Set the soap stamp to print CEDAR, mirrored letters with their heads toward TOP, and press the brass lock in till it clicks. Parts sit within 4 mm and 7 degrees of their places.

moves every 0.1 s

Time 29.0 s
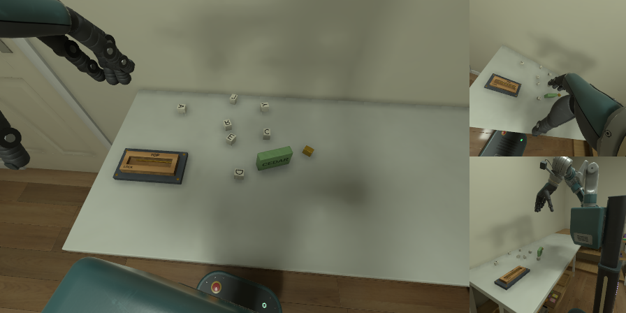C557 R454535289501600500530500595096t515488623i521606624m504606625r487607622l472604602e530478269 E518557

R500500499
Rm500498500
Ri498500500m500481499r500489501l500498501
Ri496500500m500456485r500458494l502476507
Ri495500500m502445462r502437467l506446496
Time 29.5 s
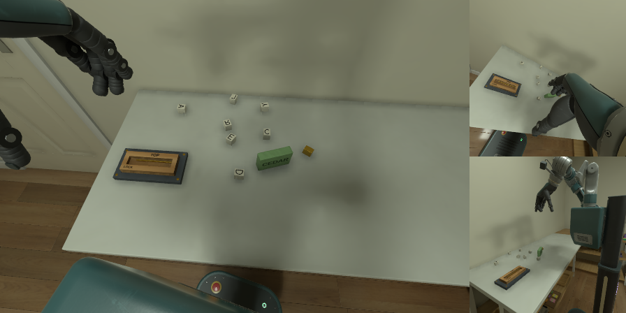C557 R454535289501600500530500595086t515488623i518605624m504572617r487577620l473589608e530478269 E518557

Rm502459456r503449447l507439468
Ri498500500m502482469r502477457l505461455
Rl501489465
Rm500499494r500500496l500500486
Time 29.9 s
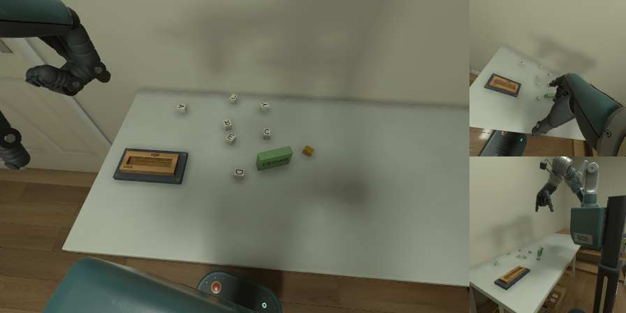C557 R454535289501600500530500595072t515488623i516605624m506543579r490540571l478538564e530478269 E518557

Rm500500495r500500498
Rr500500498l501500498 B500502504
Rr500500498 B498508514
Rr500500498l501500498 B496517529
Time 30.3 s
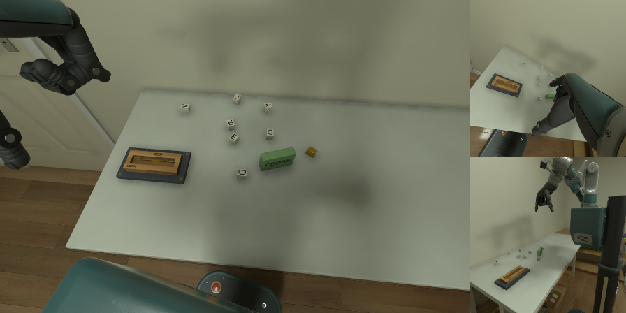C557 R454535289500600500530500595072t515488623i515605624m506544574r490540569l479538562e530478269 E518557

Rr500500498l500500498 B494526543
B493533555
Rl500501499 B491539565
Rr500501499 B489543572
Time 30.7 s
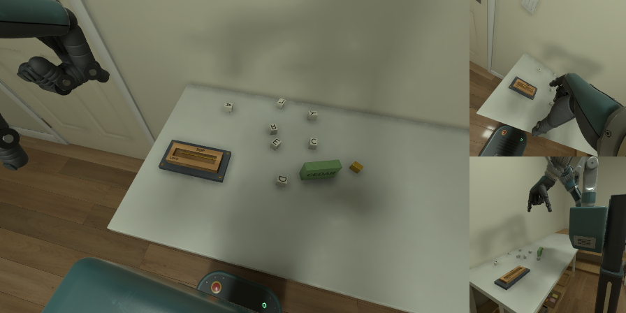C557 R454535289501600500530500595072t515488623i515605624m506544574r490540567l479539560e532478267 E518557

B488545576
B488545577
B488544576
B489541571
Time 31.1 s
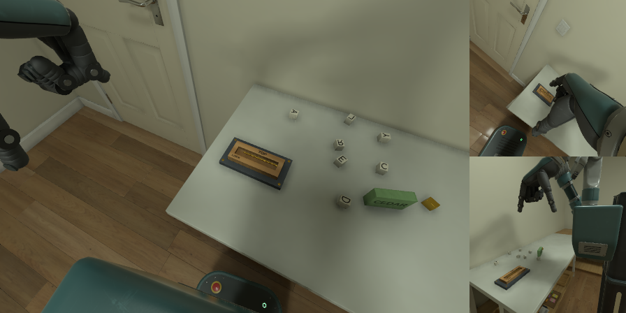C557 R454535289501600500530500595072t515488623i515605624m506544574r490540566l479539560e533478267 E518557

B491537564
B493531554
B494524542
B496516528
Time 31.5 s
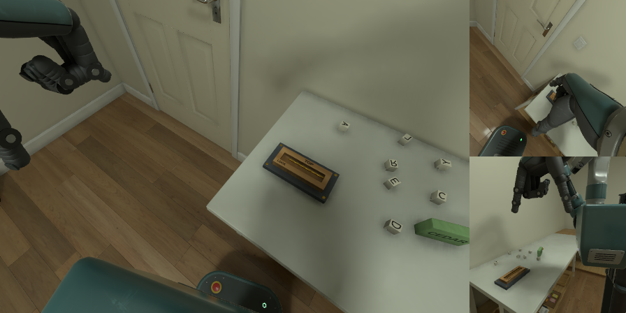C557 R454536289501600500530500595072t515488623i515605624m506544574r490540566l479539560e532478268 E518557

B498508514
hold
hold
hold
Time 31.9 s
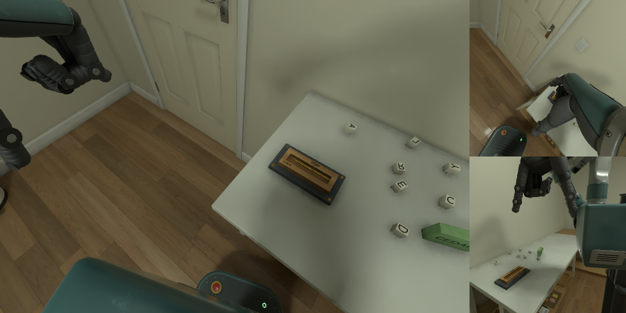C557 R454535289501600500530500595072t515488623i515605624m506544574r490540566l479539560e530478269 E518557

hold
hold
R511501503500501500500t500504501i500497501e512494491
R527502508t500509501i500491501e525489483
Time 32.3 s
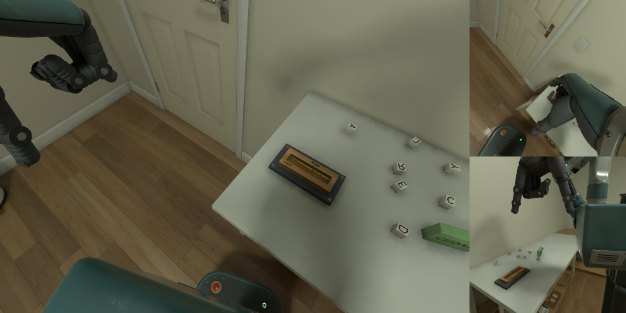C557 R456536290501600500530500595071t515489623i515605624m506544574r490540566l479539560e532477268 E518557

R544505513500502500500t500511501i500489501e539493488
R553510515500503500500t500513500i500488500e547501498
R558517518500504500500t500512500i500487500
R558522518500504500500t500513500i500487500
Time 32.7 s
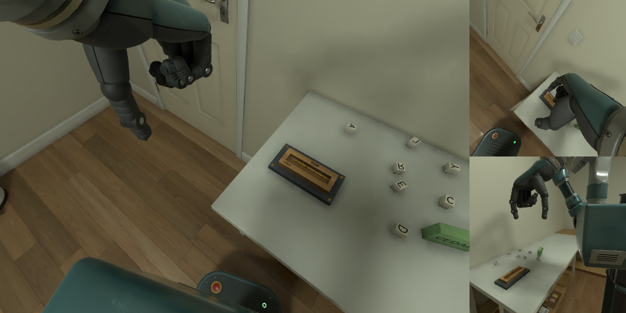C557 R476540297500600500534500594047t515504624i516589625m506544574r490540566l479539560e550477266 E518557

R557527517500503499500t500507500i500493500
R555530515500503499500t501525497i501478497m500500498r500500498l500500498
R553533513500503500500t500503500i500497500m501500500r500500499l500499500e545520498
R552535513501504500500t501514498i501486498m500500499r500500499l500500499e543521496
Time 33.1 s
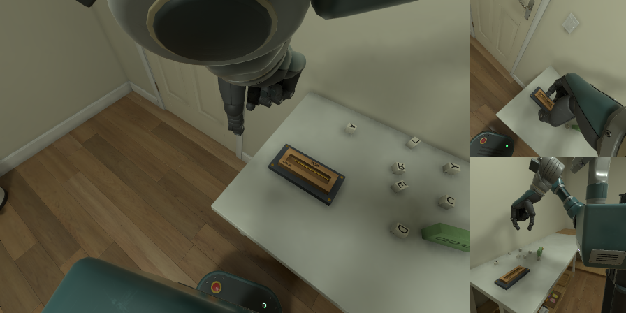C557 R502554304500600500539501592022t516521624i516573625m506543573r490540565l479539559e570485266 E518557

R551537511501504499500t499492501i499509501m500500501r500500501l500500501e541524496
R550539510500503499500e540527495
R549540509500503499500i499509501m500500501
R549541508500503499500
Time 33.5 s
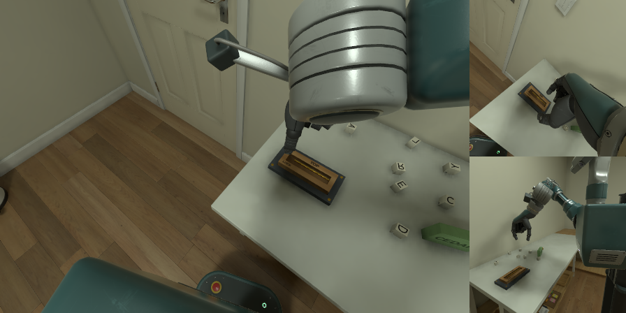C557 R524570309500600500543500590031t515515624i515579625m506543574r490540566l478539560e587496264 E518557

R549541507500503499500
R549541506500503500500
R549541504501503500500e536536477
R550540503501503499500e533536473
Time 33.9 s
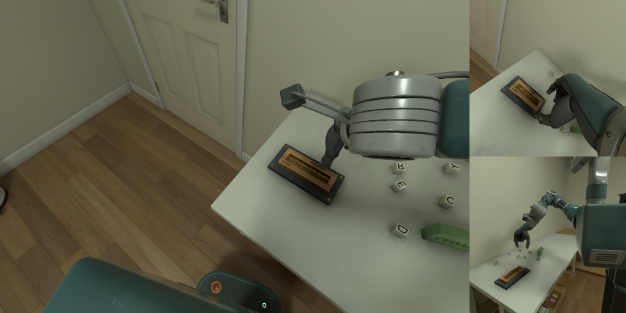C557 R542585312500600500546501589032t515515624i515579625m506543574r490540566l478539560e603511257 E518557

R550539502501503499500e531538468
R552538502500503499500e531547463
R554536500500503499500e529555457
R555535498500504499500e524553452
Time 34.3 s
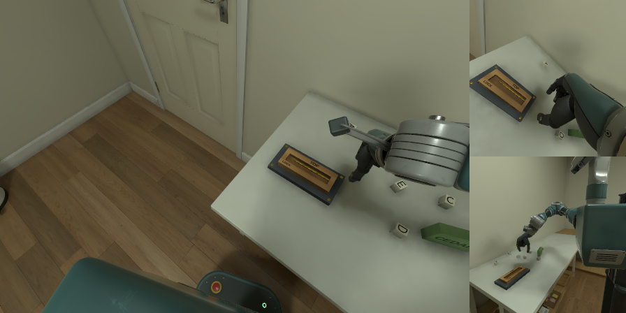C557 R564601313500600499550501587032t515515624i515579625m506543574r490540566l478539560e616530242 E518557

R557532497501504500500e514542451
R558528496501504500500e509532450
R560522495500504499500e505524453
R561519493500504499500e501517457
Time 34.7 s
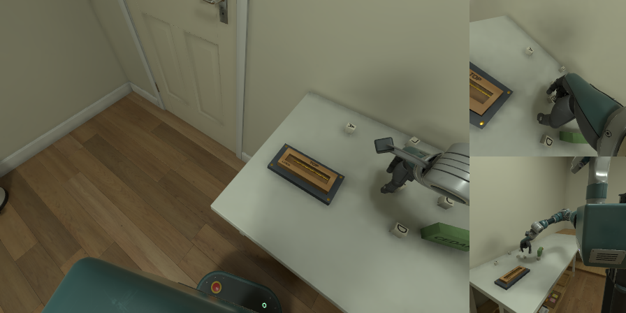C557 R592615312500600499555501584032t515515624i515579625m506543574r490540566l478539560e620544223 E518557

R562513493501503499500
R563507491501503500500
R563502490500504500500
R563502489500504499500
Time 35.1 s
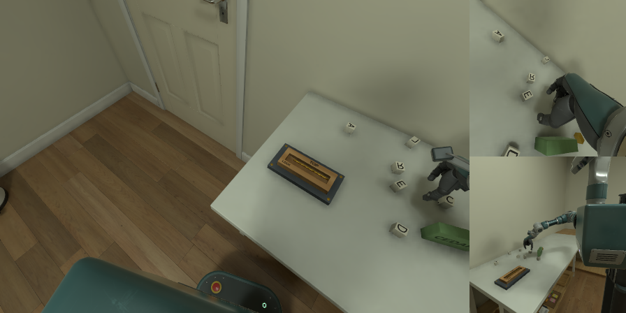C557 R619617308499600500559501581032t515515624i515579625m506543574r490540566l478539560e619549209 E518557

R559506490500504499500
R552512491
R535520493500502500500
R518524496
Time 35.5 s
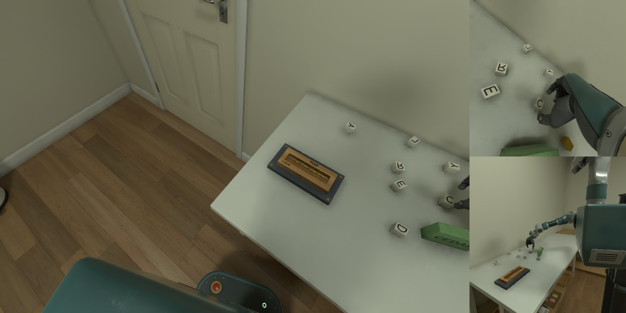C557 R638624305499600500562501579032t515515624i515579625m506543574r490540566l478539560e618550206 E518557

R505516498
R500505499
hold
hold
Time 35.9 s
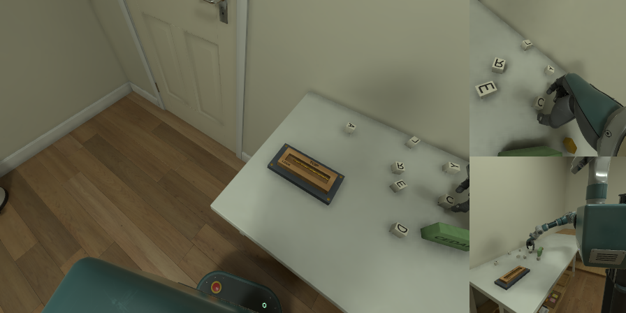C557 R639627305499600500562501578032t515515624i515579625m506543574r490540566l478539560e618550207 E518557

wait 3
R498498499
hold
R499499499
hold
E498500
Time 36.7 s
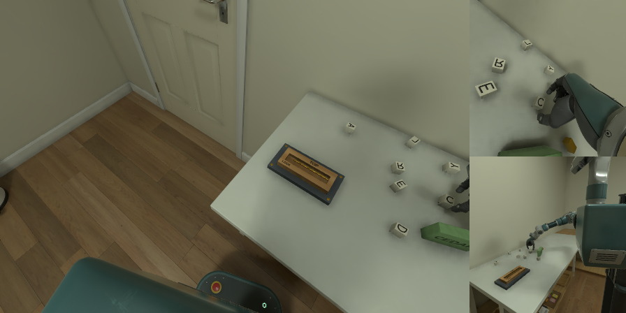C557 R639627305499600500562501578032t515515624i515579625m506543574r490540566l478539560e618550207 E518557

E482498
E454495
E419491
E389488
